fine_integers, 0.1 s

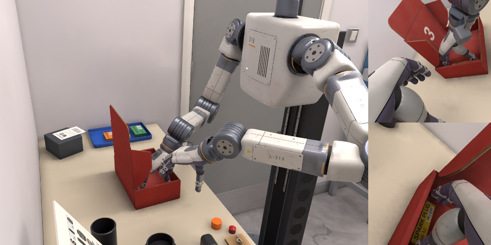R 488 10 41, 0 5 -100, 100 9 0, 94, tips 15 -8 124, 21 101 126, 4 102 126, -12 102 122, -28 102 104. L 453 179 182, 10 -14 -98, -57 80 -17, 86, tips 15 4 125, 21 -97 125, 4 -97 125, -12 -98 122, -28 -98 106. Base. Camera 754 904 710, -34 -84 -41, -93 36 4
48814,1039,4143,-20918,-22950,-609,9440,1468,-799,12429,2087,10109,12575,365,10172,12552,-1247,10227,12212,-2763,10198,10359,45296,17912,18234,-9304,29333,-2577,8596,1503,393,12463,2140,-9720,12521,425,-9687,12515,-1247,-9771,12162,-2758,-9766,10582,0,0,0

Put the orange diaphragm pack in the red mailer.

48440,925,9448,-21217,-23324,-1481,9527,1476,-791,12458,2085,10158,12586,370,10194,12550,-1241,10251,12206,-2763,10225,10365,45284,17910,18243,-9302,29331,-2577,8601,1515,356,12452,2136,-9741,12517,430,-9707,12514,-1239,-9748,12133,-2824,-9855,10600,2,4,0
